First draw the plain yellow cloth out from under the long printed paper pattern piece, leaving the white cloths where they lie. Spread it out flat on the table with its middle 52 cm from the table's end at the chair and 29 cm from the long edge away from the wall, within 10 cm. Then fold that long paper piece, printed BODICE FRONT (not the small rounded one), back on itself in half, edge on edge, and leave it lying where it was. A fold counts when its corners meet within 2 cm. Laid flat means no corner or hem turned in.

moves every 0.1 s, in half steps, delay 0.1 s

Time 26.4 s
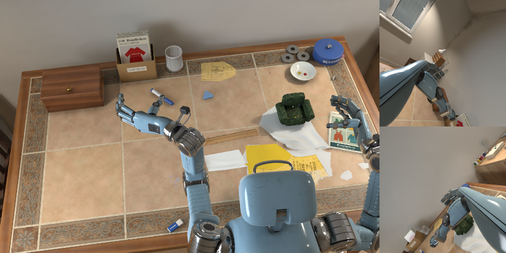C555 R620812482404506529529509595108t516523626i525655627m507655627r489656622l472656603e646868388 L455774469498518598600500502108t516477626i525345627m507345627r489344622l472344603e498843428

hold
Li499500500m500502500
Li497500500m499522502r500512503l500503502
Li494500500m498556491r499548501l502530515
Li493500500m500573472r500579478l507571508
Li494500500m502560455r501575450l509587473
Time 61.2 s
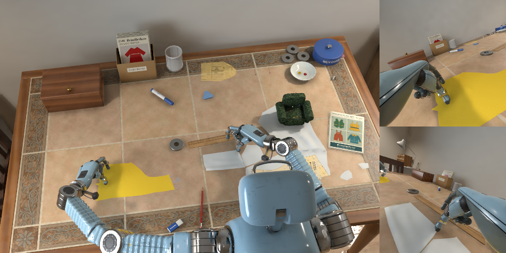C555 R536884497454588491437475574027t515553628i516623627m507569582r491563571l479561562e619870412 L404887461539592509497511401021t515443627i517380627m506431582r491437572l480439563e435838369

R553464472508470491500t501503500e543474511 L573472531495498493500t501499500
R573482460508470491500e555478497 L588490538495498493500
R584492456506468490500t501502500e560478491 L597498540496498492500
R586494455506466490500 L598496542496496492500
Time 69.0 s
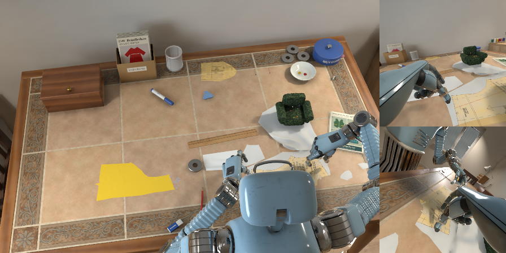C555 R621882472501600491403499474027t517553628i516624627m507569582r491563571l479561562e655838417 L547878463553583516513510401020t517442628i516379627m507431582r491437572l480439563e476877373

R502526501500496500500
R502530501
R501526498501498498500
R500514497
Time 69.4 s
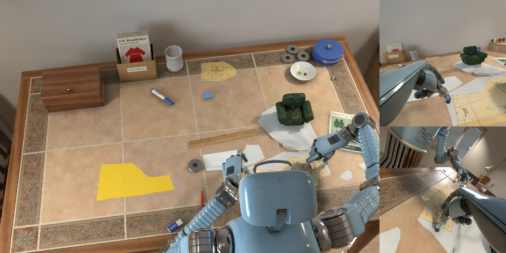C555 R621888472501600491404498473027t517553628i516624627m507569582r491563571l479561562e654839418 L547878463553583515513510401020t517442628i516379627m507431582r491437572l480439563e476877373

hold
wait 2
R500504500
R500508500t499500500
R500510500
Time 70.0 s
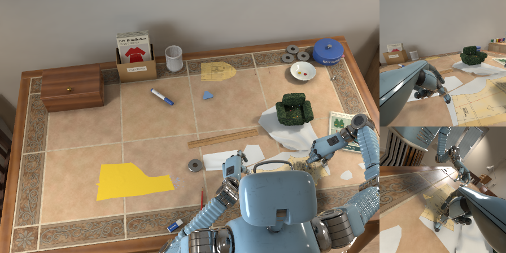C555 R621889472502600492404499472027t517553628i516624627m507569582r491563571l479561562e653840418 L547878463553583516513510401020t517442628i516379627m507431582r491437572l480439563e476877373

hold
R501510498
Rt499501500
hold
Rt499501500
Rt500509499i505492500
Rt501514499i505487500
Rt501514498
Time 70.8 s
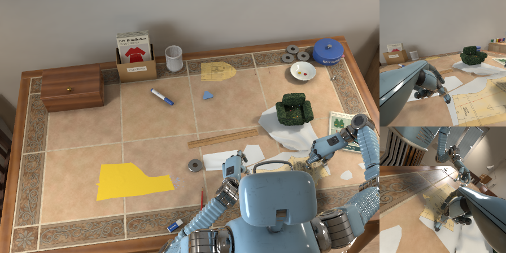C555 R621889472502600492404500472018t517559627i520618627m507570582r491563571l479561562e653840418 L547878463553583516513510401020t517442628i516379627m507431582r491437572l480439563e476877373

Rt501514498i504494501
hold
Rt499501500i503499501
Rt498497501
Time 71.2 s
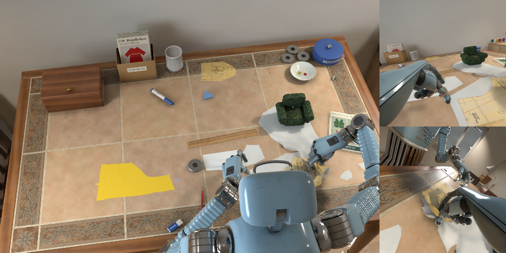C555 R621889472501600492404499472003t518571626i524612627m507570582r491563571l479561562e653840418 L547878463553583516513510401020t517442628i516379627m507431582r491437572l480439563e476877373

R500508497498500499500t499496501
Rt499497500
hold
hold
hold
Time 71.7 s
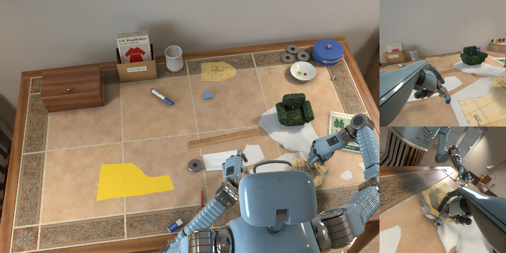C555 R621889472501600492404499472006t518567626i525611627m507570582r491563571l479561562e653840419 L547878463553583516513510401020t517442628i516379627m507431582r491437572l480439563e476877373

R501500498497500503500t499496501i498502501
R501490498498498506500t498495501i490505501
R501482498498498509500i489504500
R503478500497498510500i494502500
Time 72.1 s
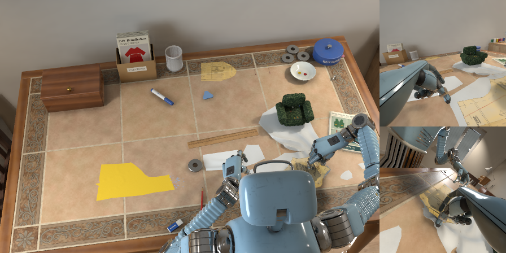C555 R621887472497599490404495472012t517564627i516615628m507569582r491563571l479561562e653840419 L547878463553583515513510401020t517442628i516379627m507431582r491437572l480439563e476877373

R514482502495498512500t499499500
R527488505495498512500t499500500e493474523
R533494504497498510500
R530494505498498509500
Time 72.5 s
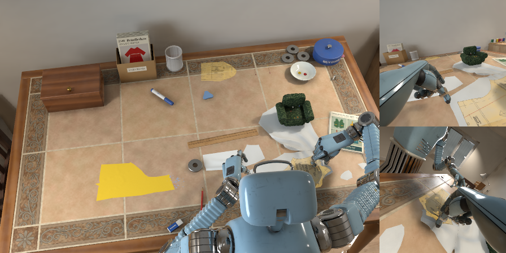C555 R626884472489599487406485471012t517564627i516615628m507569582r491563571l479561562e651835424 L547878463553583516513510401020t517442628i516379627m507431582r491437572l480439563e476877373

R514496502498500506500
hold
hold
R506500490501494498500 L516510493
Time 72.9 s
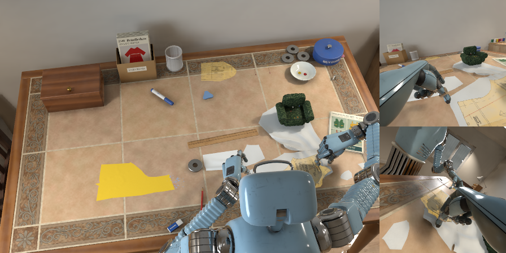C555 R627884472486598486406482471012t517564627i516615628m507569582r491563571l479561562e649834426 L547878463553583516513510401020t517442628i516379627m507431582r491437572l480439563e476877373

R511502481503490497500 L534522487502500501500
R514504478501490496500e515494489 L547530482502498501500
R511506481500490497500t500499500e511490491 L548534480
R506512487 L532534487
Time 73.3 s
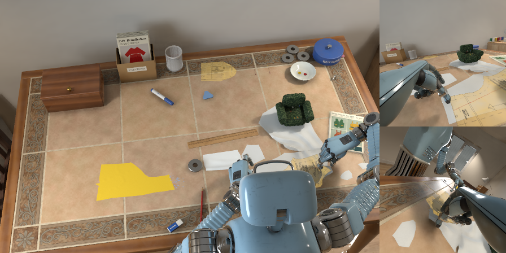C555 R630885468489598486408485464012t517564627i516615628m507569582r491563571l479561562e652833424 L556884460552584517514511402020t517442628i516379627m507431582r491437572l480439563e484881369

R502516491500498500500 L512534495
R500512494 L503520497
hold
Rt499500500 L500504500500500500500
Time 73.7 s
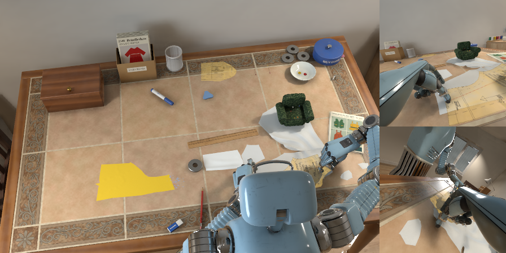C555 R630887467489598486408485463012t517563627i516615628m507569582r491563571l479561562e652834423 L558888459552584517514511402020t517442627i516379627m507431582r491437572l480439563e486882367

hold
Rt499503499i501495499
R497498500 Lt498501500
R494496498t499503499i500495500
R493498496t499505502i500495501
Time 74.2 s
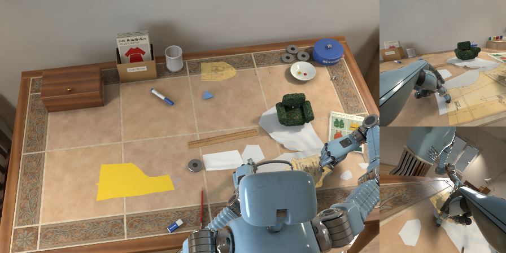C555 R630887467489598486408485463007t517566626i516610627m507569582r491563571l479561562e652835423 L558888459553583517514511402020t517442628i516379627m507431582r491437572l480439563e486882367

R490500497t499505500i500495500
R490500497t499506499i500495500 Lt497501500
R491498498i500495499
R494498498i500495500
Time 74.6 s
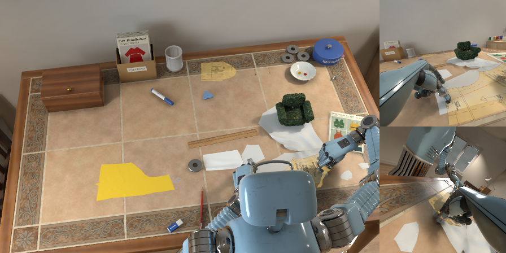C555 R628887466490598486408485463000t517572627i516606627m507569582r491563571l479561562e653835421 L558888459553583517514511402020t517442628i516379627m507431582r491437572l480439563e486882367

Ri501495500
R498498499i501495500
R498496499i501495500
R498496499t499498502i500495500 Lt497501499
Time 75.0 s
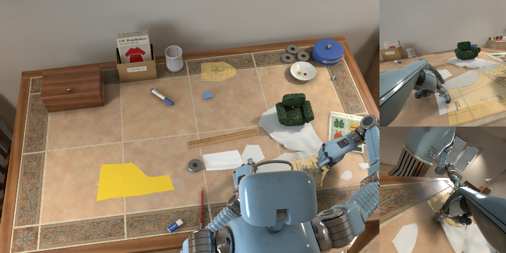C555 R627886466489598486408485463000t517573627i517602628m507569582r491563571l479561562e654835421 L558888459553583517514511402020t517442628i516379627m507431582r491437572l480439563e486882367

Rt498495501i500495500
R499498502i500495500
Ri500495500
Ri501495500 Lt496502500
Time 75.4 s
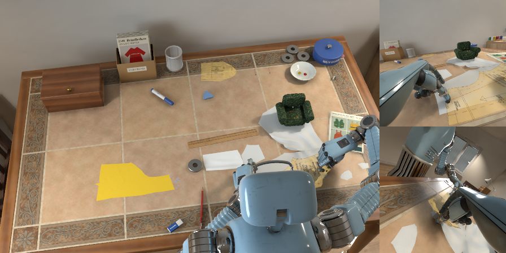C555 R627886466489598486408485463000t517571628i518598628m507568582r491563571l479561562e654835421 L558888459553583517514511402020t517442627i516379627m507431582r491437572l480439563e486882367

Ri501495500
Rt499500500i500495500
Ri500495500 L498506499
Rt500508498i500498499m500500499
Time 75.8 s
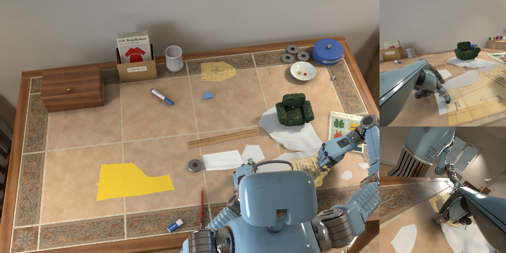C555 R627886466489598486408485463000t517569628i518593628m507569582r491563571l479561562e654835421 L558888459553583517514511402020t516442628i516379627m507431582r491437572l480439563e486882367

Rt500511497i501495498m500500497r500500497l501500498
Rt500513496i501492497m500499496r500500496l501500496
Rm500499496
Rm500499496r500500496l501500497
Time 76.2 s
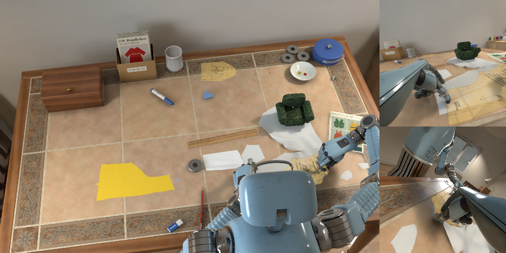C555 R627886466489598486408485463000t517576626i518592627m507570580r491562568l480561559e654835421 L558888459553583517514511402020t516442628i516379627m507431582r491437572l480439563e486882367

Rm500499496r500500496l501500497
Rm500499496l500500497
Rm500499496r499500496l500500497
Rm500499496r499500496l500500497 Lt497502499
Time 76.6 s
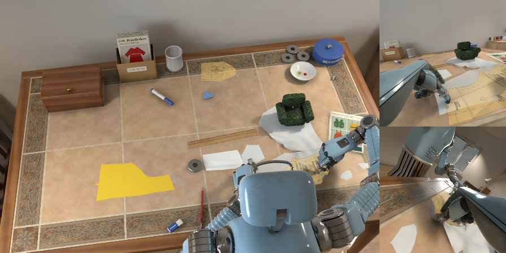C555 R627886466489598486408485463000t517576626i518592627m507571578r491562564l479561555e654835421 L558888459553583517514511402020t516442628i516379627m507431582r491437572l480439563e486882367

Rm500499496l500500497 Lt496502499
Rm500499496r500501497l500501497
Rm500499496l500501497
Rm500499496r500501498
Rm500499496r499502498
Rm500499496
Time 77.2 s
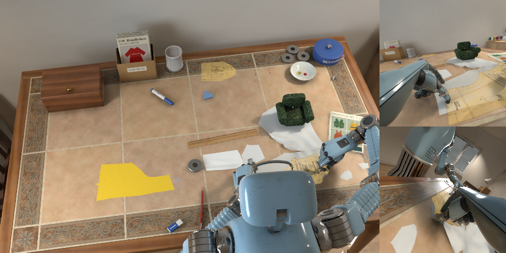C555 R627886466489598486408485463000t517576626i518592627m507571573r491563558l478563551e654835421 L558888459553583517514511402020t516442627i516379627m507431582r491437572l480439563e486882367

Rm500500496r499502499
Rm500500496
hold
Rm500499497
hold
hold
Rm500498498
Lt497503499
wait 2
R501500498500500503500t500508497
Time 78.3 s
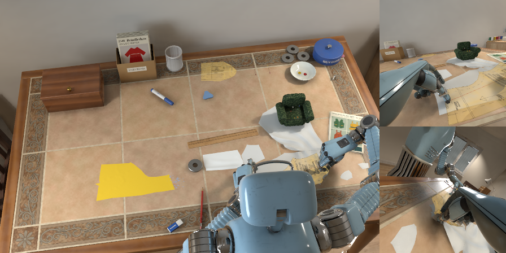C555 R627886466489598486408485463000t517576626i518592627m507570568r490564558l478563551e654835421 L558888459553583517514511402020t516442627i516379627m507431582r491437572l480439563e486882367

R503500500t500506498i501498499m500498500r500500502l501499502
R503498503t500502500i499508501m500498505r500499506l502498506 Lt496503499
R503498503t499494501i498516501m500499510r500499511l501499507
R504496501t499494500i497517501m500499507r500499507l501499509
